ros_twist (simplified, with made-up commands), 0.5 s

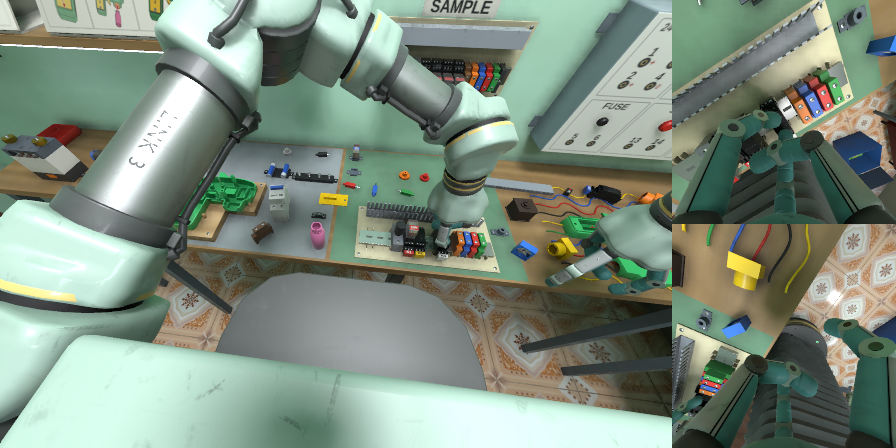R 324 -401 81, 0 0 -100, -100 1 0, 78, tips 0 26 106, 50 29 147, -50 29 147. L 391 -193 54, 1 -22 -98, 0 -98 22, 21, tips 0 -27 106, 13 -5 145, -13 -5 145. Base. Head 7 55. Camera 95 7 471, 57 7 -82, 12 -99 0

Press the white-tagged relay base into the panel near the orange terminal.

right_twist: {linear: {x: 0.001, y: -0.001, z: -0.001}, angular: {x: 0.00, y: 0.00, z: 0.00}}
right_gripper: {position: 0.079}
right_thumb: {thumb_x: 0.000, thumb_y: 0.000, thumb_z: 0.000}
right_index: {index_x: 0.000, index_y: 0.000, index_z: 0.000}
right_middle: {middle_x: 0.000, middle_y: 0.000, middle_z: 0.000}
left_twist: {linear: {x: 0.002, y: -0.001, z: 0.015}, angular: {x: 0.01, y: 0.00, z: 0.00}}
left_gripper: {position: 0.031}
left_thumb: {thumb_x: 0.000, thumb_y: 0.000, thumb_z: 0.000}
left_index: {index_x: 0.006, index_y: -0.014, index_z: 0.008}
left_middle: {middle_x: -0.003, middle_y: -0.015, middle_z: 0.008}
cmd_vel: {linear: {x: 0.000, y: 0.000}, angular: {z: 0.000}}
head: {pan: 0.00, tilt: 0.00}
